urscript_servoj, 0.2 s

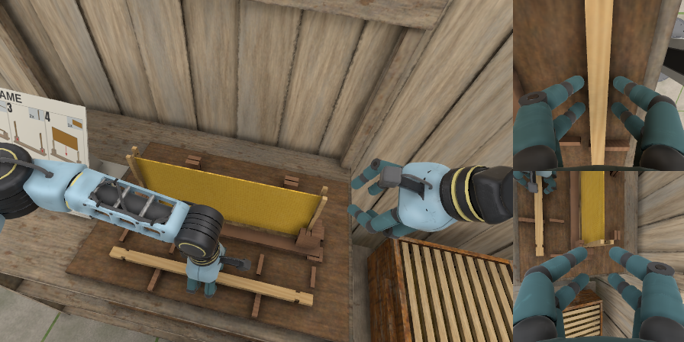R joints 82 77 -44 106 110 -93 29, 457 -305 331, 38 43 -82, 91 1 42, 24, tips 19 -20 131, 19 20 131, -19 20 131, -19 -20 131. L joints 92 8 -101 99 90 -79 92, 368 -55 43, 0 0 -100, -100 -1 0, 32, tips 18 24 131, 19 -24 131, -19 -25 131, -19 25 131. Torso joints 671. Base. Camera 189 -160 679, 62 8 -78, 22 -97 7
servoj([1.4237, 1.3507, -0.7656, 1.8573, 1.9132, -1.6261, 0.4990]) # right
rq_move(200) # right
set_thumb([0.019, -0.020, 0.131]) # right
set_index([0.019, 0.020, 0.131]) # right
set_middle([-0.019, 0.020, 0.131]) # right
set_ring([-0.019, -0.020, 0.131]) # right
servoj([1.5975, 0.1358, -1.7596, 1.7317, 1.5690, -1.3815, 1.6006]) # left
rq_move(181) # left
set_thumb([0.018, 0.024, 0.131]) # left
set_index([0.019, -0.024, 0.131]) # left
set_middle([-0.019, -0.025, 0.131]) # left
set_ring([-0.019, 0.025, 0.131]) # left
set_torso([0.671])
set_base([0.000, 0.000, 0.0000])

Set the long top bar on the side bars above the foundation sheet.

rq_move(198) # right
set_ring([-0.019, -0.019, 0.131]) # right
servoj([1.5971, 0.1338, -1.7597, 1.7312, 1.5682, -1.3810, 1.6022]) # left
rq_move(183) # left
set_thumb([0.018, 0.022, 0.131]) # left
set_index([0.019, -0.022, 0.131]) # left
set_middle([-0.019, -0.023, 0.131]) # left
set_ring([-0.019, 0.022, 0.131]) # left
set_base([0.000, 0.000, -0.0002])
